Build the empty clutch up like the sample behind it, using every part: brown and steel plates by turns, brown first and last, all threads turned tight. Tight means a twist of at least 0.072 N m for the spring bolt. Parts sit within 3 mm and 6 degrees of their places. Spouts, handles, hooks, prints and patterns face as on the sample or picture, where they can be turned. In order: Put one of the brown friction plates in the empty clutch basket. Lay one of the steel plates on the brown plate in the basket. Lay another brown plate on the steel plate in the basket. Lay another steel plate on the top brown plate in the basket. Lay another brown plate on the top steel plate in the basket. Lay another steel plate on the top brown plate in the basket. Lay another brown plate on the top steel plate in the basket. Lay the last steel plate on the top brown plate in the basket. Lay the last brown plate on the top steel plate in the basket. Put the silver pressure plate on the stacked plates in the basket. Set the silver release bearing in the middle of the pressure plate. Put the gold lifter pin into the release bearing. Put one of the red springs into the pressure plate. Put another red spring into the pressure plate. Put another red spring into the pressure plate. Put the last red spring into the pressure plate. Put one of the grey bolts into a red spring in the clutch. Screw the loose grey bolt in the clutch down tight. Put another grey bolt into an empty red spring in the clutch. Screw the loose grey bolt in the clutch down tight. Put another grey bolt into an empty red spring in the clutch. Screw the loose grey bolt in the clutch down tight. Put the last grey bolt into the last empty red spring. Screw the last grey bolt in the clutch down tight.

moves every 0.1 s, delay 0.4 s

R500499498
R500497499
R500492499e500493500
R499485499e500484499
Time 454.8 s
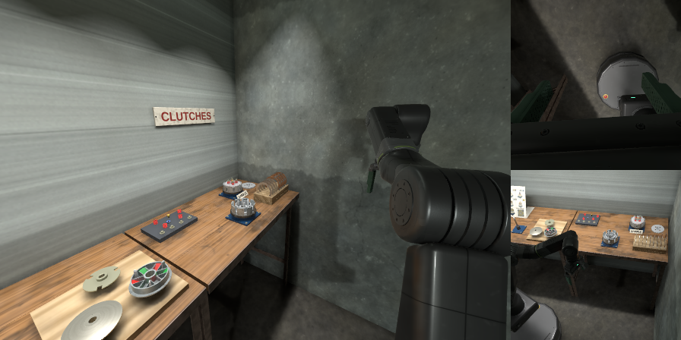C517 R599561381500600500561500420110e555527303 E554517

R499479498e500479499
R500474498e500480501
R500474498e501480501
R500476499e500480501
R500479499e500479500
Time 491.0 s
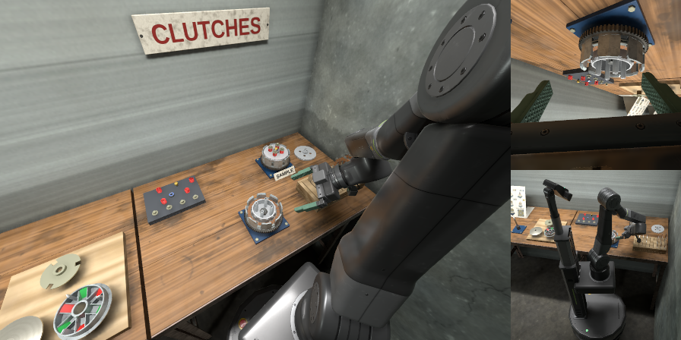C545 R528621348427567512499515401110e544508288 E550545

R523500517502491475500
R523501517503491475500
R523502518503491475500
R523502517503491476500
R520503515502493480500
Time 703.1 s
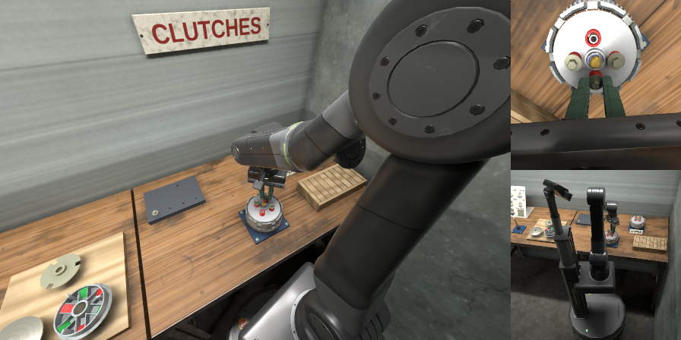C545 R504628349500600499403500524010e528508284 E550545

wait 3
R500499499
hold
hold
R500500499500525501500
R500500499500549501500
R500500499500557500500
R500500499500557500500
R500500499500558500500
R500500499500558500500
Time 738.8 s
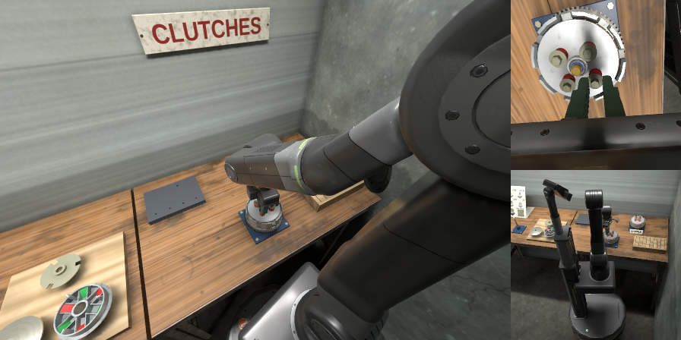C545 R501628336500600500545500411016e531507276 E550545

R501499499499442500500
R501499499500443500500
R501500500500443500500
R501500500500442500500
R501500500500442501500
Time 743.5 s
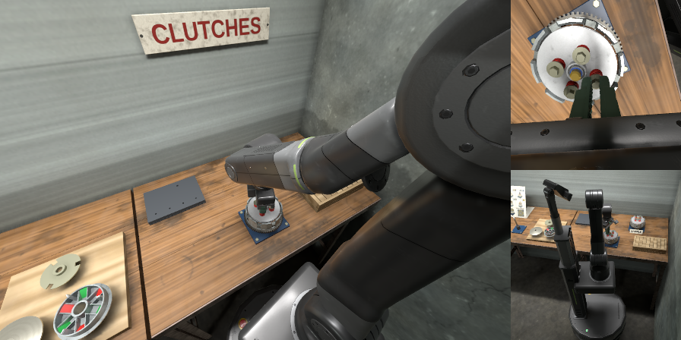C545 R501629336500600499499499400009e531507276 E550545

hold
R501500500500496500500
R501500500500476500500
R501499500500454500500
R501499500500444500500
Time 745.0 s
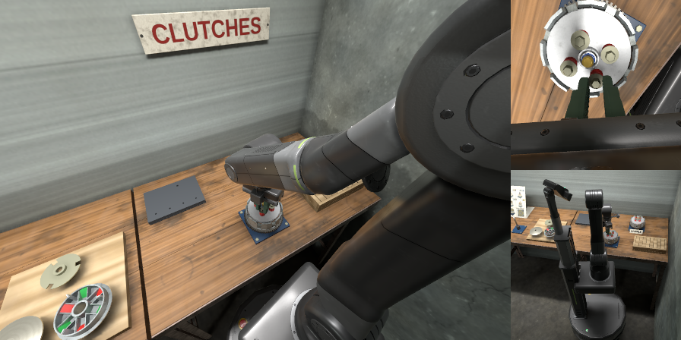C545 R501629336500600500590500457016e531507276 E550545

R501500499500443500500
R501500499500442500500
R501500500500442500500
R501500500500442500500
R501500500500442500500
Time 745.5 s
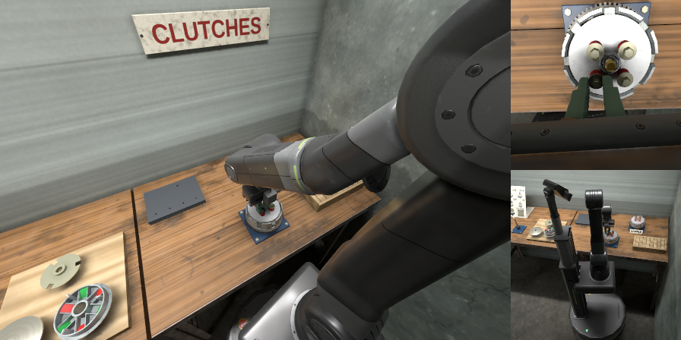C545 R501628336500600500580500561016e531507276 E550545

R501499499500443500500
R501499499500443500500
R501500500500442500500
R501500500500442500500
R500500500500442500500
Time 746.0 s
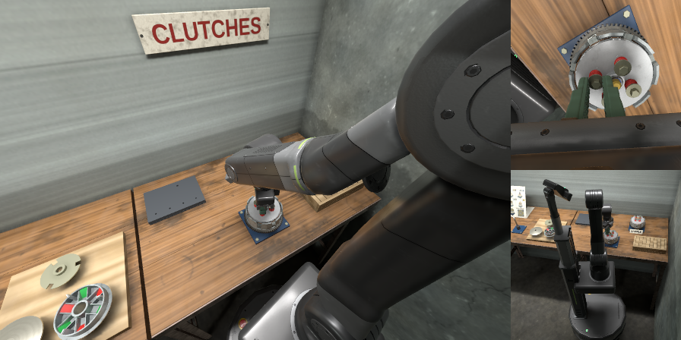C545 R501629336500600500483500598016e531507276 E550545

R500499499500446500484
R501499500500467500500
R501500500500489500500
R501500500
hold
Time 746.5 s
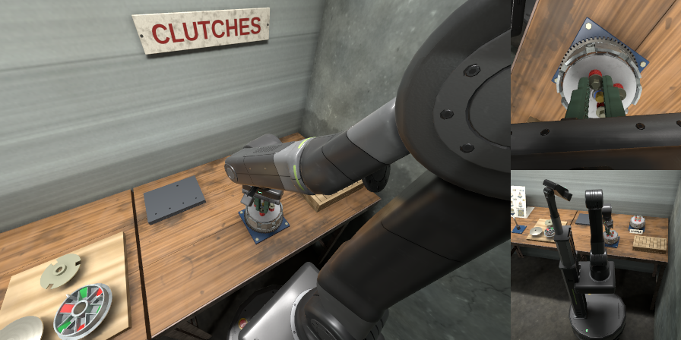C545 R501629336500600500405500531016e531507276 E550545

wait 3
R501500500500524501500
R501500500500548501500
R501500500500557500500
R501500500500557500500
R501500499500557500500
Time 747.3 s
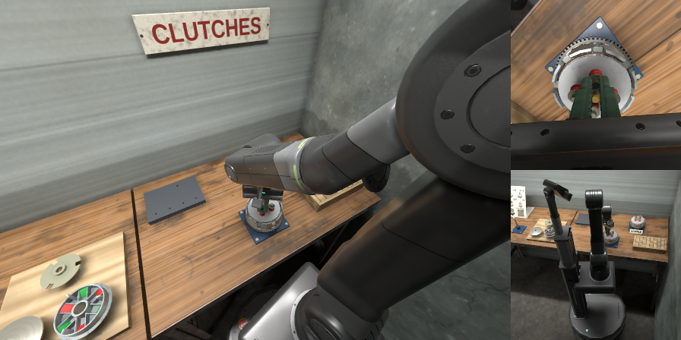C545 R501628336500600500401500516009e531507276 E550545

R501500499500558500500
R501500499500558500500
R501500499500557500500
R501500499500557500500
R501500499500558500500
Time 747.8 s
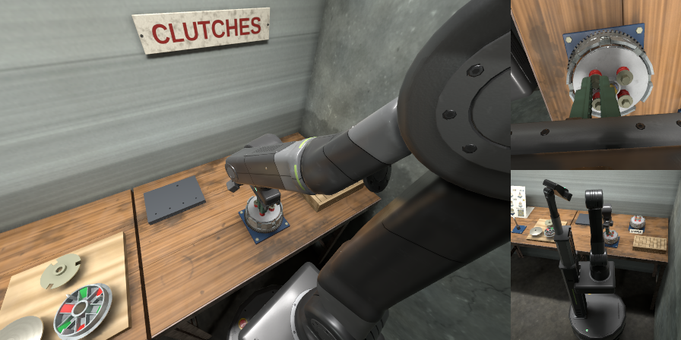C545 R501628336500600500467500594009e531507276 E550545

R501500499499558500500
R501500499499558500500
R501500499500558500500
R501500499500557500500
R501500499500557500500
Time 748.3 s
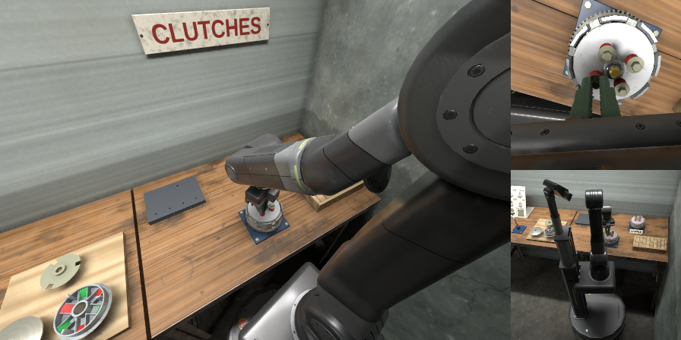C545 R501629337500600500568500573009e531507276 E550545

R501500499500558500500
R500500499500558500500
R500500499500558500500
R500500499500558500500
R500500499500557501500
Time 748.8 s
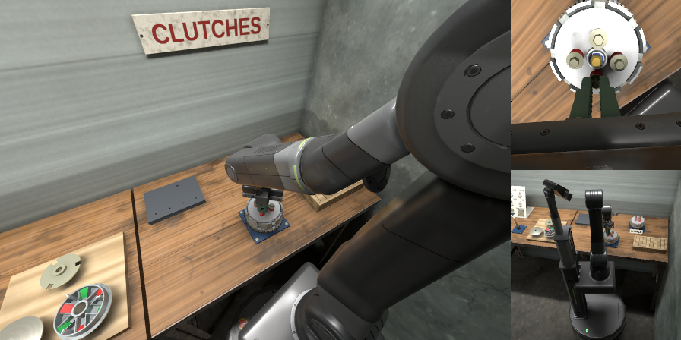C545 R501629337500600500596500473009e531507276 E550545

R500500499500557501500
R500501499500558500500
R500501499500558500500
R500501499500554500510
R500501499500533500507
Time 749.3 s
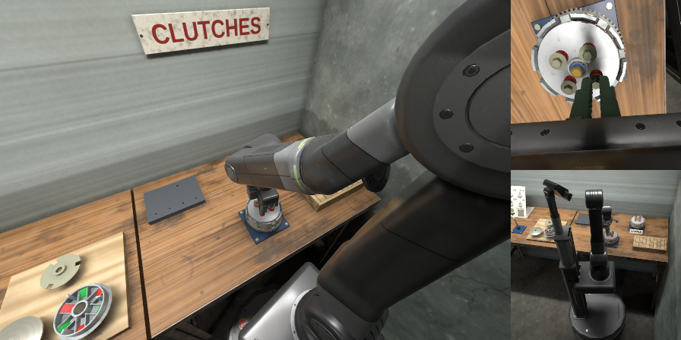C545 R501629336500600500521500402009e531507276 E550545

R500500499500512500500
hold
R501500500500496501500
R501500500500475501500
R501500500500454500500
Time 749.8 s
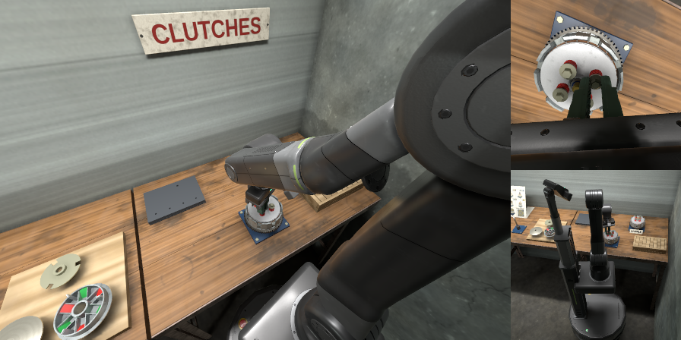C545 R501629336500600499441500419019e531507276 E550545

R501499500500444500500
R500499500500442500500
R501500500500442500500
R501500500500442500500
R501500499500443501500
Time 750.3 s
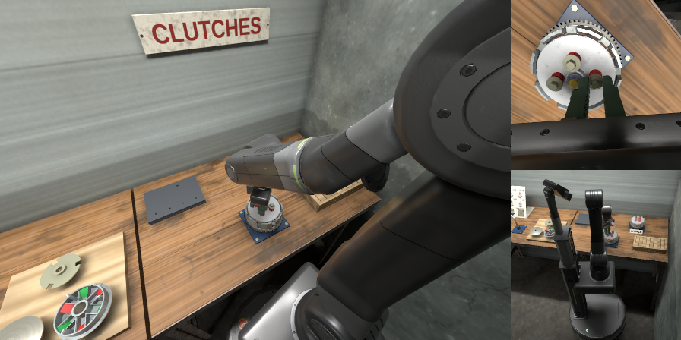C545 R501629336500600499483500401016e531507276 E550545

R501500499500443501500
R501500500500442500500
R501499500500442500500
R500499500500442500500
R501500499500442500500
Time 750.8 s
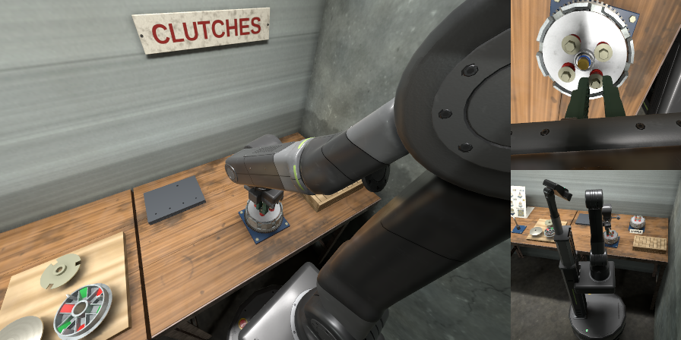C545 R501629336500600500579500439016e531507276 E550545

R501500499500443500500
R501500500500443500500
R501499500500442500500
R501500500500442500500
R501500500500442500500
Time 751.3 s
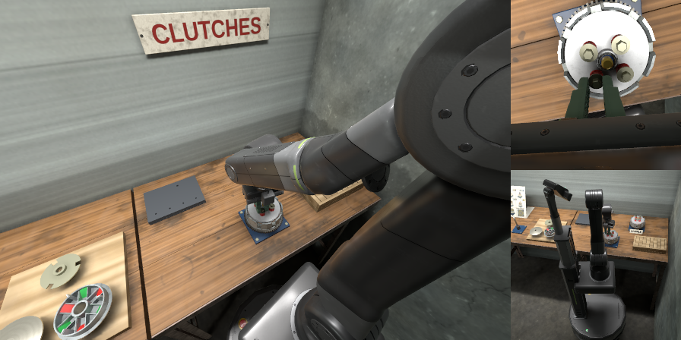C545 R501629336500600500590500543016e531507276 E550545

R501500500500442500500
R501499499500443500500
R500499499500443500500
R500500500500442500500
R501500500500442501500
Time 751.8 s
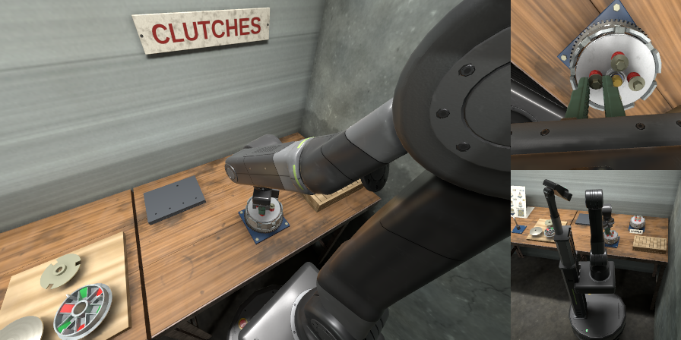C545 R501629336500600500504500600016e531507276 E550545

R501500500500442501500
R501500499500446500484
R501500499500467500500
R501499500500489500500
R501499500
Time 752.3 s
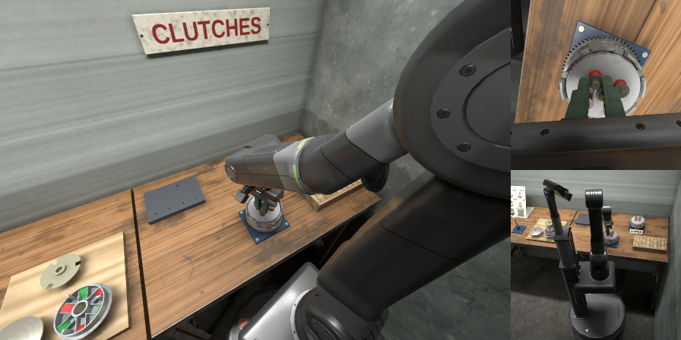C545 R501629336500600500413500549016e531507276 E550545

hold
hold
hold
hold
R501500500500524500500
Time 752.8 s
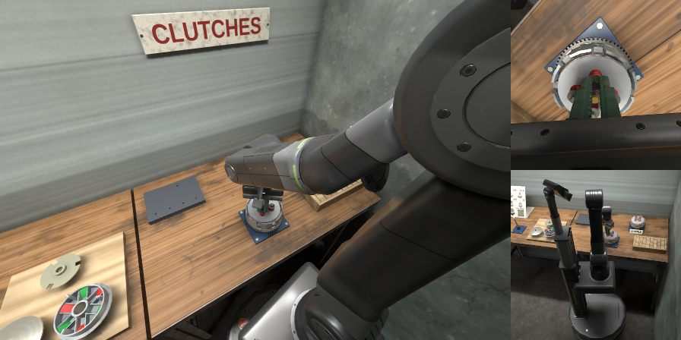C545 R501629336500600500401500511009e531507276 E550545

R501500500500548500500
R501500500500557500500
R501500500500557500500
R501500500500558500500
R501500499500558500500
R501500499500558500500
R501500499500558500500
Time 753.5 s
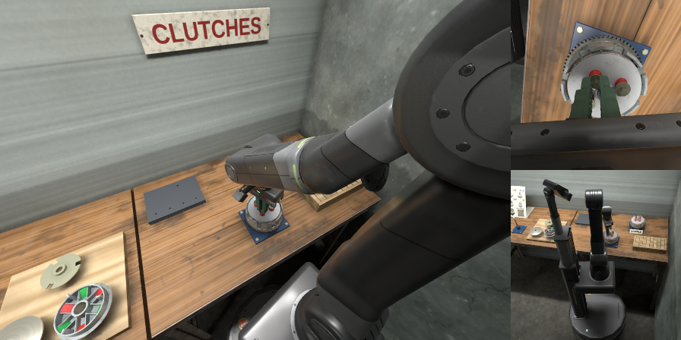C545 R501629336500600499430500571009e531507276 E550545

R501500499500557500500
R501500499500557500500
R501500499500558500500
R501500499500558500500
R501500499500558500500
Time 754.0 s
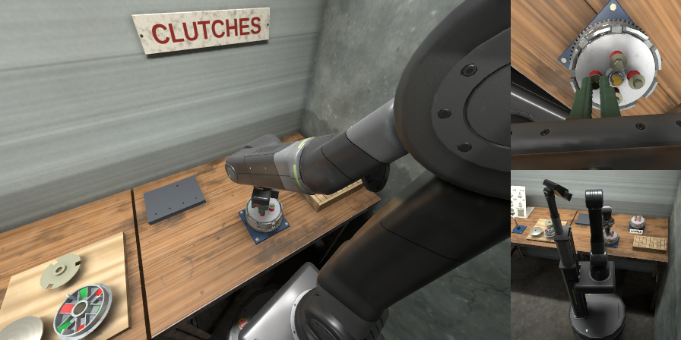C545 R501629336500600500531500595009e531507276 E550545

R501500499499558500500
R501500498499558500500
R501500498500557500500
R500500498500557500500
R500500499500558500500
